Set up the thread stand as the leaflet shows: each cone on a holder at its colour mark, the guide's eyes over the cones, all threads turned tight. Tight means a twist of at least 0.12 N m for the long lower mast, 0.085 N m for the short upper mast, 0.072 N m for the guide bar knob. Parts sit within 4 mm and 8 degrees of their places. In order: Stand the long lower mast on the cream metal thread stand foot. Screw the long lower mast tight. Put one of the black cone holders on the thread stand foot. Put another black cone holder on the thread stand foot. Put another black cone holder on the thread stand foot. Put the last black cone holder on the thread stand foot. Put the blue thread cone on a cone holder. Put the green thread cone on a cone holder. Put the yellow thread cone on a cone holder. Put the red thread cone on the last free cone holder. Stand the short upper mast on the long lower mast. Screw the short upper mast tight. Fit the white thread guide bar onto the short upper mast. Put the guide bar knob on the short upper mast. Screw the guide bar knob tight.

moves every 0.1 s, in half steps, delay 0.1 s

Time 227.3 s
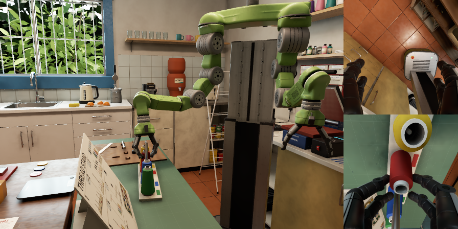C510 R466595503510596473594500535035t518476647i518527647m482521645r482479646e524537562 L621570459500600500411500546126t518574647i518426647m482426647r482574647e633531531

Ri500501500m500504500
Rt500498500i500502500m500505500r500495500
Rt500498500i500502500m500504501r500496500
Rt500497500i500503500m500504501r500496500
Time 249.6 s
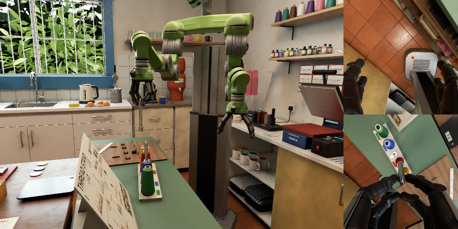C510 R464533502500600502404500526009t518489648i518515647m482506644r482491645e481488574 L570570514500600500411500546126t518574647i518426647m482426647r482574647e582531587

R507530486496492500500t500507497i500489496m500497499r500503499
R500514500t500508496i500488495m500495498r500505498
R498500504
Rt500507497m500497499r500503499
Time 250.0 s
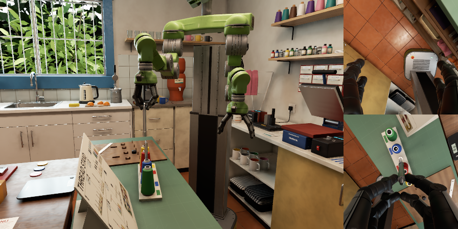C510 R468537496500600501402500517009t518489647i518515647m482505644r482492645e482489570 L570570514500600500411500546126t518574647i518426647m482426647r482574647e582531587

Rt500509497i500487495m500495498r500505498
Rt500512495i500483493m500492496r500508496
Rm500491496r500509496
R495498504t500510495i500485493m500494497r500507497
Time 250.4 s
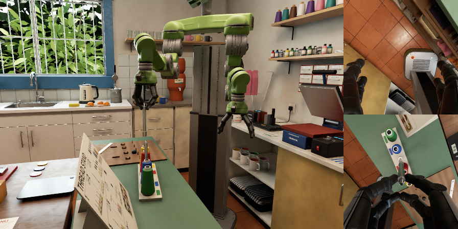C510 R468537496500600500402500518009t518489647i518514647m482505644r482492644e482490570 L570570514500600500411500546126t518574647i518426647m482426647r482574647e582531587

Rt500510496i500486494m500495498r500505498
Rt500509496
Rt500510496i500485494m500494497r500507497
hold
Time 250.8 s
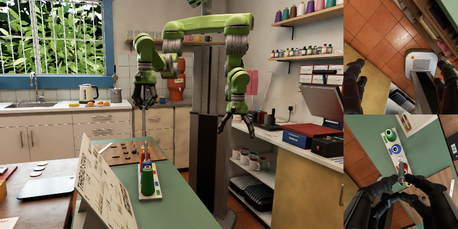C510 R467537496500600500402500518009t518489647i518514647m482505644r482492644e482490570 L570570514500600500411500546126t518574647i518426647m482426647r482574647e582531587

R501500503
R506510505
R512518508
R510514507
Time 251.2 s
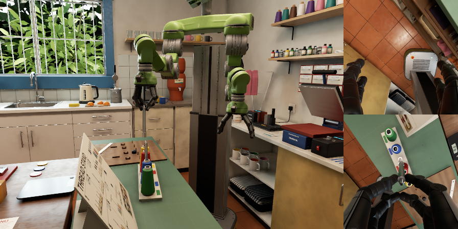C510 R468539496500600500402500518009t518489647i518514647m482504644r482492644e482490571 L570570514500600500411500546126t518574647i518426647m482426647r482574647e582531587

hold
hold
hold
hold
hold
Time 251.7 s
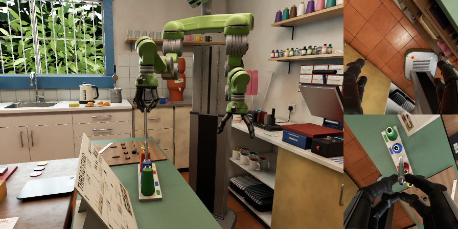C510 R469540497500600500402500518009t518489647i518514647m482504644r482492644e483492571 L570570514500600500411500546126t518574647i518426647m482426647r482574647e582531587

R500498504
hold
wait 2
R501502503501512498500
R504508502503526499500
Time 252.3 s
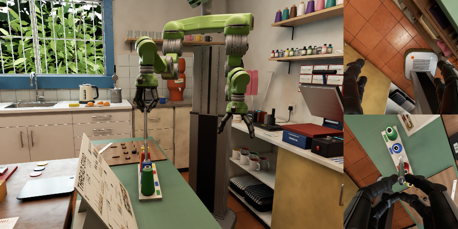C510 R469540497500600500402500518009t518489647i518514647m482504644r482492644e483492572 L570570514500600500411500546126t518574647i518426647m482426647r482574647e582531587

R506510501501540498500
R507510499501548498500
R506506501500544500500
R504500502500532500500
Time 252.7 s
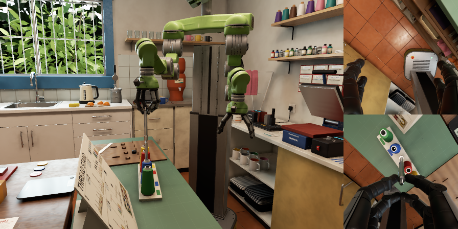C510 R470543496502600501410501543009t518489647i518514647m482504644r482492644e483494571 L570570514500600500411500546126t518574647i518426647m482426647r482574647e582531587

R503500504500516500500
R501498503500506500500
hold
hold
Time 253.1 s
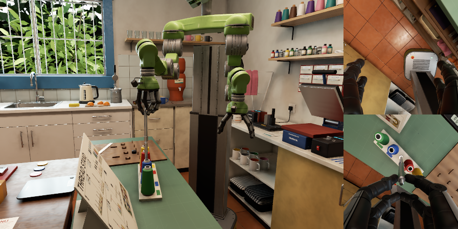C510 R471543496502600501417501556009t518489647i518514647m482504644r482492644e483495570 L570570514500600500411500546126t518574647i518426647m482426647r482574647e582531587

R499502502500502500500
R501504503500508500500
R502504501500516500500
R504502502497526501500
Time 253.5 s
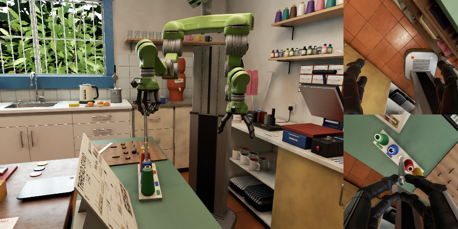C510 R471544496502600501419501558009t518489647i518514647m482504644r482492644e483496570 L570570514500600500411500546126t518574647i518426647m482426647r482574647e582531587

R505500498497546501500
R506498496500568500500
R506498492501588498500
R504498488500600500500m500495498r500506498
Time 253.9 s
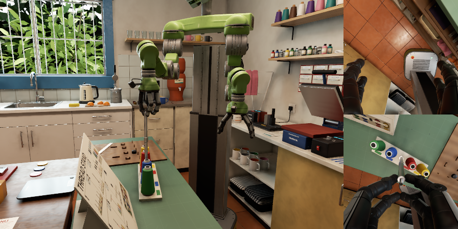C510 R472544495502600500442501581009t518489647i518514647m482504644r482492644e484498569 L570570514500600500411500546126t518574647i518426647m482426647r482574647e582531587

R502498487500606500500
R500498487500608500500i500486495r500505498
R497498487500610500500i500487495
R492498489500608500500t501509496m500496498
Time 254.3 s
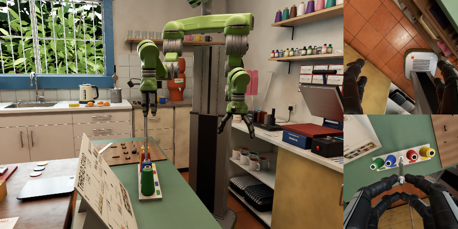C510 R472544491502600499513501599009t518489647i518514647m482505644r482492644e484501566 L570570514500600500411500546126t518574647i518426647m482426647r482574647e582531587

R488498492500608500500i500488495r500504498
R488498494500610500500m500497499
R487498495500610500500
R485498499500608500500m500496498
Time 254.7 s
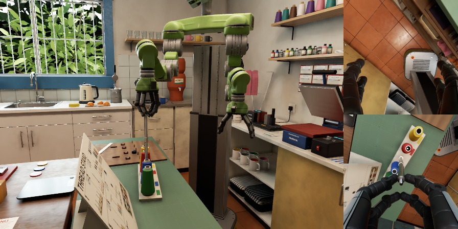C510 R470544489501600498580500560009t518489647i518514647m482505644r482492644e483502563 L570570514500600500411500546126t518574647i518426647m482426647r482574647e582531587

R483498503500608500500t500510496i500487495m500494498r500505498
R484498505500608500500i500486494m500494497r500506497
R484498510500608500500t500511495
R485498512498608499500t500511496
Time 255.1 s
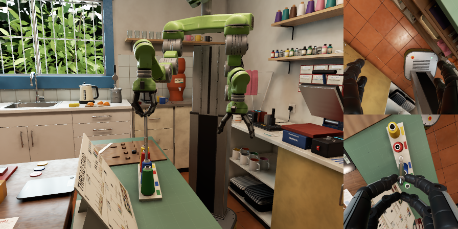C510 R467544488499600499599501485009t518489647i518514647m482505644r482492644e481504562 L570570514500600500411500546126t518574647i518426647m482426647r482574647e582531587

R488498514498610499500i500486495
R489500517501610498500i500485494m500494497
R493500519501608498500
R496498521500608500500t501510496i500486495m500495498r500505498
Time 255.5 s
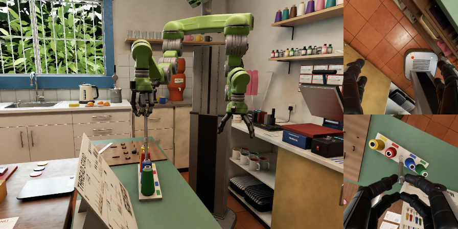C510 R464544490499600499558500419009t518489647i518514647m482505644r482492644e480506562 L570570514500600500411500546126t518574647i518426647m482426647r482574647e582531587

R499500520502608501500t501509497i500488496m500497499r500504499
R502500519503608499500t501508497i500489496m500498499r500503499e500496509
R506500519501608498500t500507497i500490496r500502499e502488514
R508500520500608500500t500507497i500491497m500499500r500501500e503490515
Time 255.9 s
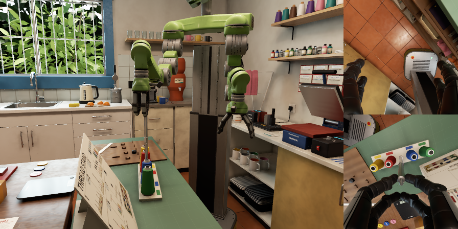C510 R463544493499600501483501401009t518489648i518514647m482505644r482492645e480508564 L570570514500600500411500546126t518574647i518426647m482426647r482574647e582531587

R511500517500608500500t500505497i500493497m500501500r500499500e505498512
R513500514500604500500t500505498
R511500510500584500500i500492497
R508498506500560500500t500509497i500487495m500495498r500505498
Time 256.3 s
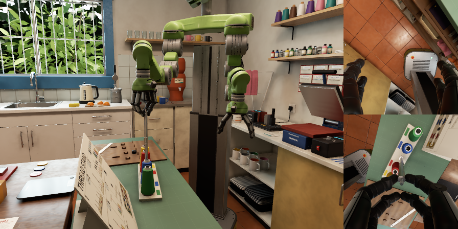C510 R465544496500600501418501442010t518489647i518515647m482506644r482491645e481508567 L570570514500600500411500546126t518574647i518426647m482426647r482574647e582531587

R504498505502532501500t500511496i500484494m500492497r500508497
Rr500508497
hold
Rt501509496i500486495m500495498r500505498
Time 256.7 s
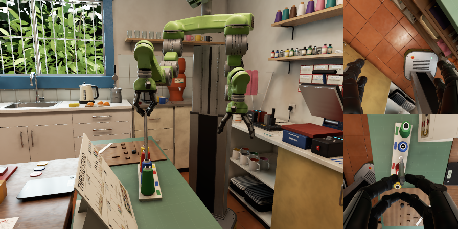C510 R467544497500600502405501467009t518490647i518514647m482505644r482492644e481509567 L570570514500600500411500546126t518574647i518426647m482426647r482574647e582531587

Rt500507497i500490496m500497498r500503498
R499500502498498499500t500502499i500496499m500499499r500501499
R499498502498492499500t500499500i500501500m500501500r500499500
R495498502498474499500t500499500m500501500r500499500
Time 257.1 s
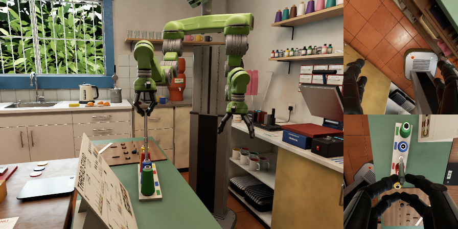C510 R467544497500600501406501467009t518489647i518515647m482505644r482492644e481509567 L570570514500600500411500546126t518574647i518426647m482426647r482574647e582531587

R491498500500452500500t500498500i500502500m500502500r500498500
R490498497498426499500t500498500i500502500m500503500r500498500
R488498494497406501500t500493500i500506500m500507501r500494501
R489498490497396501500t500493499m500510502r500492502
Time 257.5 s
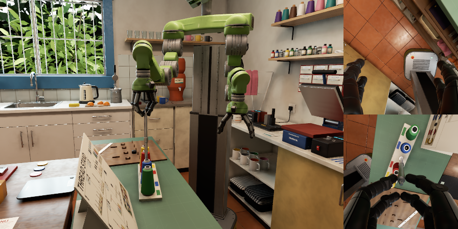C510 R465544496501600501422501437014t518487648i518517647m482507644r482490644e480508567 L570570514500600500411500546126t518574647i518426647m482426647r482574647e582531587

R492496489498394499500t500495499i500503500m500510502
R495496488498394499500i500499499r500495501
R498498486500394500500i500498500m500504501
R503498486499394502500e501470489
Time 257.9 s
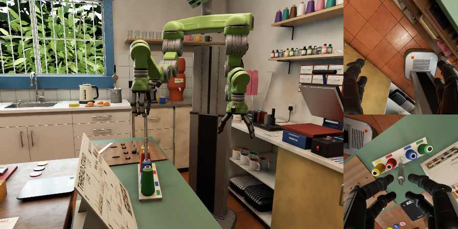C510 R463544493501600500488500401025t518480647i518521647m482517646r482483646e479504565 L570570514500600500411500546126t518574647i518426647m482426647r482574647e582531587

R506498488498394499500r500499500e504470493
R509498491498394499500m500501500
R511498492497394501500
R513498493499394502500
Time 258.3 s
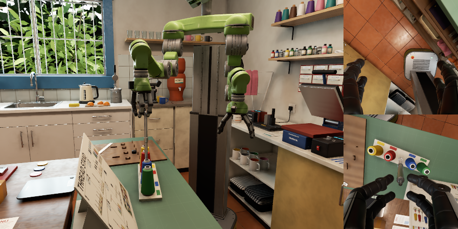C510 R464544490501600500561500421023t518480647i518519647m482519646r482481646e480498564 L570570514500600500411500546126t518574647i518426647m482426647r482574647e582531587

R513498496500394500500
R517496497500394500500
R517498502498394499500
R515498506498394499500
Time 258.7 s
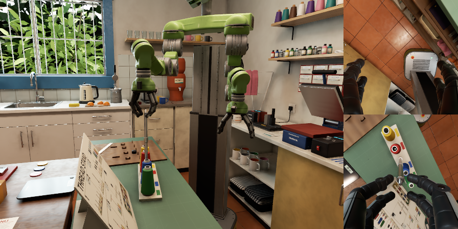C510 R467544488500600500599500487023t518480647i518519647m482519646r482481646e481494563 L570570514500600500411500546126t518574647i518426647m482426647r482574647e582531587

R515498510499394502500
R514498512499392502500
R513500514500392500500e506482510
R510500516500394500500e505492512
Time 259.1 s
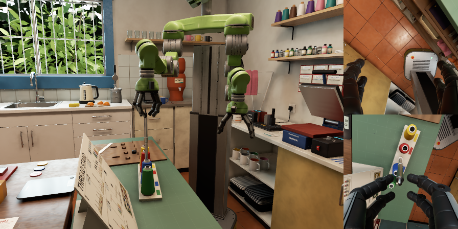C510 R470544489500600500580500560023t518480647i518519647m482519646r482481646e483492565 L570570514500600500411500546126t518574647i518426647m482426647r482574647e582531587

R507498517500394500500e504498513
R504498518500394500500e503506513
R502498519500398500500e501504512
R498498517500416500500e499502511
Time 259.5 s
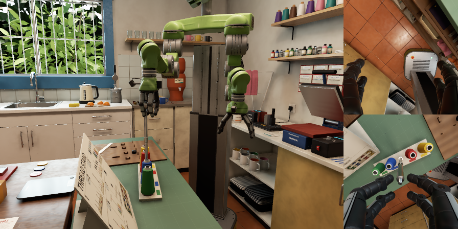C510 R472544492500600500514500599023t518480647i518519647m482519646r482481646e484492568 L570570514500600500411500546126t518574647i518426647m482426647r482574647e582531587

R498498513500440500500e499504506
R498500508500470500500e497506501
R500500504500490500500e498502499
Re499498497
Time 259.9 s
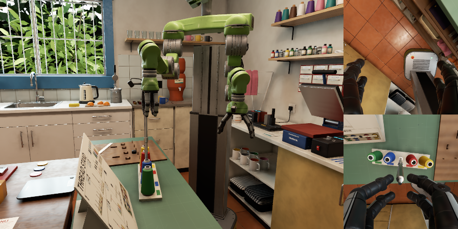C510 R472544494500600500469500595023t518480647i518519647m482519646r482481646e484493570 L570570514500600500411500546126t518574647i518426647m482426647r482574647e582531587

hold
Rt500503500i500496499m500498500r500502500
Rt500505500i500494499m500496500r500504500
Rt500505500i500494500m500496500
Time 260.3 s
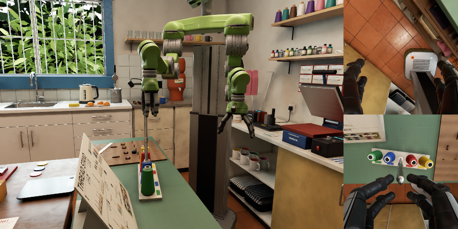C510 R472544494500600500468500595020t518482647i518518647m482519646r482482646e484493570 L570570514500600500411500546126t518574647i518426647m482426647r482574647e582531587

Rt500505500i500495500m500495500r500504500
Rt500505500i500496500m500495500r500504500
Rt500501500i500498500r500504500
Ri500500499m500495500r500504500
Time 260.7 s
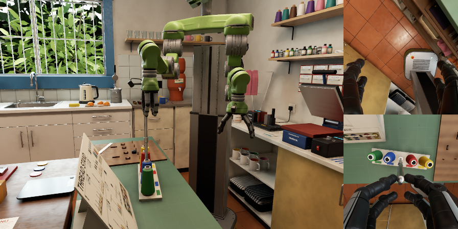C510 R472544494500600500468500595011t518486647i518514647m482513646r482486646e484493570 L570570514500600500411500546126t518574647i518426647m482426647r482574647e582531587

Rm500495500r500504500
Rm500495500r500504500
Rm500495500r500504500
Ri500501500m500495500r500504500
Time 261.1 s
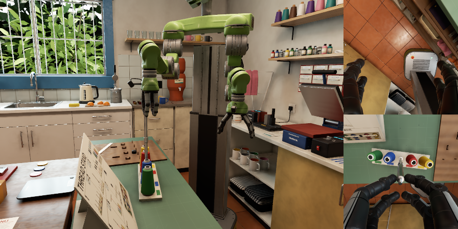C510 R472544494500600500468500595012t518486647i518514646m482508647r482491646e484493570 L570570514500600500411500546126t518574647i518426647m482426647r482574647e582531587

Rm500497500r500504500
Rt500503499i500498500m500497499r500502499
Rt500507497i500492497m500493496r500507496
Rt500510496i500487495m500488493r500512494
Ri500487495m500487493r500512494
R499498502500502500500
R499498502500512500500
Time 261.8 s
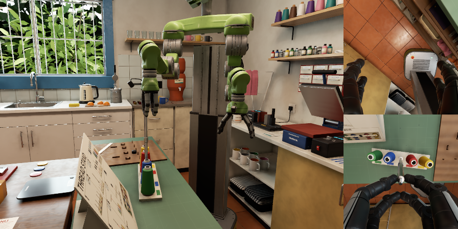C510 R472544494500600500469500595009t518488646i518513646m482504646r482493646e484493570 L570570514500600500411500546126t518574647i518426647m482426647r482574647e582531587

R500498500500524500500
R502498496500546500500
R502498492500568500500
R499498488500588500500t501506498i500493498m500492497r500508497
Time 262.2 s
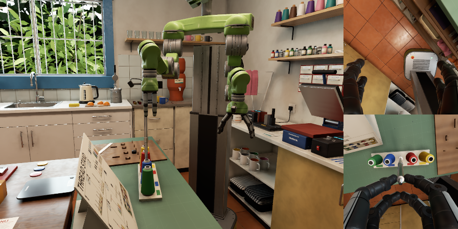C510 R472544493500600500493500600009t518488646i518513646m482504646r482493646e484493569 L570570514500600500411500546126t518574647i518426647m482426647r482574647e582531587

R496498487500602500500t501507497i500491497m500491496r500509496
R493498487500608500500t501508497i500490496m500490495r500510495
R489498490500610500500t500509496i500488495m500488494r500512494
R487498491500610500500r500512495
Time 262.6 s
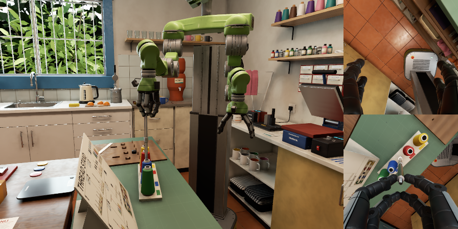C510 R471544489501600500562499578009t519488646i518513646m482505646r482493646e484495565 L570570514500600500411500546126t518574647i518426647m482426647r482574647e582531587

R487498495500610500500
R485498499499612502500
R484498501499610502500
R484498505500610500500
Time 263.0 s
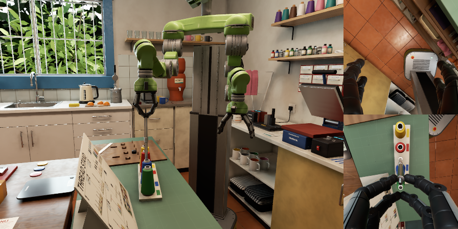C510 R468544488500600500600500509009t518488646i518513646m482505646r482493646e482498562 L570570514500600500411500546126t518574647i518426647m482426647r482574647e582531587

R485498508500610500500
R486498511500610500500
R488498514500610500500
R491498518500610500500
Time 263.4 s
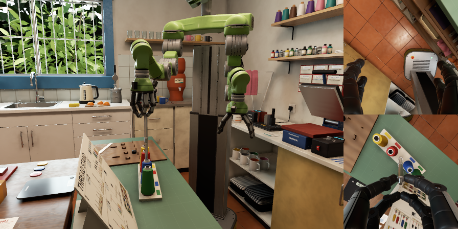C510 R465544489500600500576500435009t518488646i518513646m482505646r482493646e480501562 L570570514500600500411500546126t518574647i518426647m482426647r482574647e582531587

R493498519500610500500
R497498519500610500500
R501498521500610500500
R503498520501610498500e501508512
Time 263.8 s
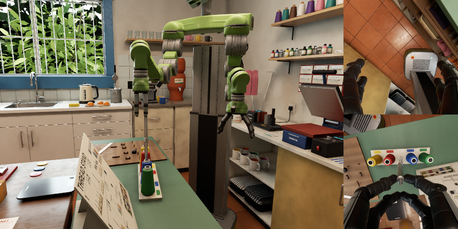C510 R463544492500600500505500400009t518488646i518513646m482505646r482493646e479505564 L570570514500600500411500546126t518574647i518426647m482426647r482574647e582531587

R506498519501610498500e502496514
R511498517500610500500e504498513
R512498515500606500500
R512498511500586500500
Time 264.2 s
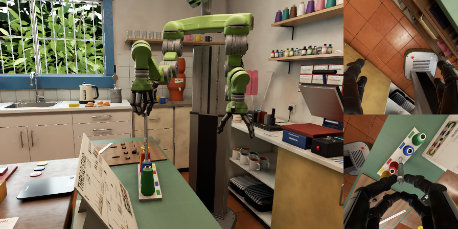C510 R464545495500600500432500427009t518488646i518513646m482505646r482493646e480507567 L570570514500600500411500546126t518574647i518426647m482426647r482574647e582531587

R510498507500560500500
R505498503500532500500
hold
hold
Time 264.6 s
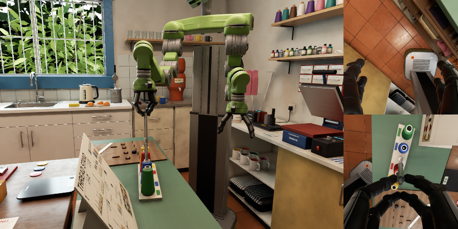C510 R466545496500600500409500457009t518488646i518513646m482505646r482493646e481509567 L570570514500600500411500546126t518574647i518426647m482426647r482574647e582531587

R501498503500496500500t500506498i500491497m500491496r500509496
R500498500500490500500t500502499i500497499m500497499r500503499
R498498499500474500500t500499500i500501500m500501500r500499500
R495500497500452500500t500499500i500501500m500501500r500499500
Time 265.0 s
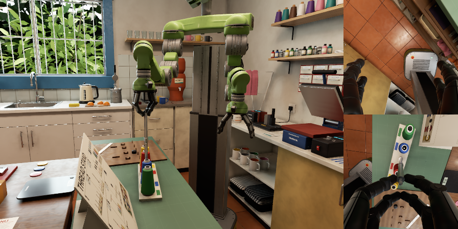C510 R466544496500600500412500453010t518487646i518513646m482505646r482493646e481509567 L570570514500600500411500546126t518574647i518426647m482426647r482574647e582531587

R491500495500426500500t500498500i500502500m500502500r500498500
R490500493500406500500t500498500i500502500m500502500r500498500
R491498491498396499500t500494500i500506500m500507500r500493500
R493498487498394499500m500512500r500490500
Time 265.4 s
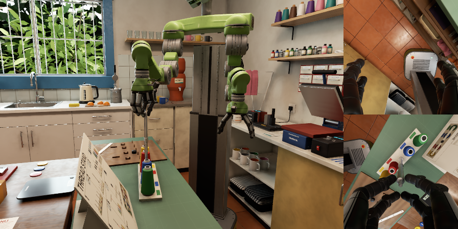C510 R464545494500600500451500413015t518485646i518516646m482508646r482491646e480506566 L570570514500600500411500546126t518574647i518426647m482426647r482574647e582531587

R496498487499394502500t501497500i500503500
R500498487499396502500
R504498488498396499500
R507498490498394499500
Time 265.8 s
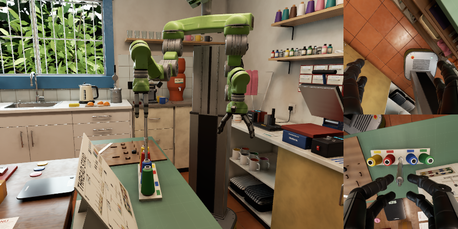C510 R464545491500600500526500403023t519481647i518520646m482518646r482482646e480502564 L570570514500600500411500546126t518574647i518426647m482426647r482574647e582531587

R510498489497394501500r500499500e505472494
R512498490499396502500e505472494
R513498496500396500500
R517498497500394500500
